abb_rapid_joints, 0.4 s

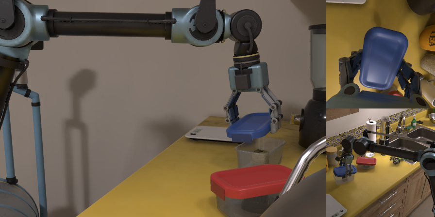R joints -68 21 91 1 81 127, 546 710 107, 3 16 -99, 86 50 11, 96. Camera 1248 146 304, -90 40 -17, 40 91 -1
MoveAbsJ [-67.6,21.5,91.4,1.1,80.5,127.1], vmax, fine, tool0;
g_MoveTo 96.4;

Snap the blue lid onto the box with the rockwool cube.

MoveAbsJ [-67.0,22.5,91.9,1.1,80.0,127.0], vmax, fine, tool0;
g_MoveTo 86.7;
